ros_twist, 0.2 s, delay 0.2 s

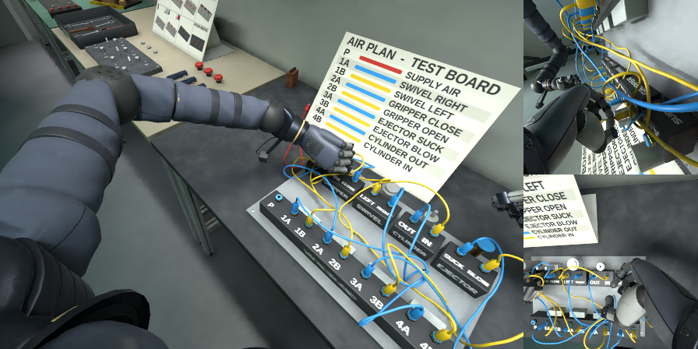R 493 -196 184, -18 76 -63, 53 -46 -71, 7, tips 17 32 107, 18 63 107, 7 44 74, -10 40 66, -22 39 60. L 607 35 84, 65 -61 -45, 68 73 -1, 0, tips 16 -39 107, 19 -51 108, 6 -45 63, -10 -43 56, -22 -42 51. Base. Head 26 49. Camera 118 34 529, 59 29 -75, 44 -90 0

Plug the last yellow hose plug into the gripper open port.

right_twist: {linear: {x: 0.000, y: 0.000, z: 0.000}, angular: {x: 0.00, y: 0.00, z: 0.00}}
right_gripper: {position: 0.007}
right_thumb: {thumb_x: 0.000, thumb_y: 0.000, thumb_z: 0.000}
right_index: {index_x: 0.000, index_y: 0.000, index_z: 0.000}
right_middle: {middle_x: 0.000, middle_y: 0.000, middle_z: 0.000}
right_ring: {ring_x: 0.000, ring_y: 0.000, ring_z: 0.000}
right_little: {little_x: 0.000, little_y: 0.000, little_z: 0.000}
left_twist: {linear: {x: 0.001, y: 0.001, z: 0.003}, angular: {x: 0.00, y: 0.00, z: 0.00}}
left_gripper: {position: 0.000}
left_thumb: {thumb_x: 0.000, thumb_y: 0.000, thumb_z: 0.000}
left_index: {index_x: 0.000, index_y: 0.000, index_z: 0.000}
left_middle: {middle_x: 0.000, middle_y: 0.000, middle_z: 0.000}
left_ring: {ring_x: 0.000, ring_y: 0.000, ring_z: 0.000}
left_little: {little_x: 0.000, little_y: 0.000, little_z: 0.000}
cmd_vel: {linear: {x: 0.000, y: 0.000}, angular: {z: 0.00}}
head: {pan: 0.00, tilt: 0.00}
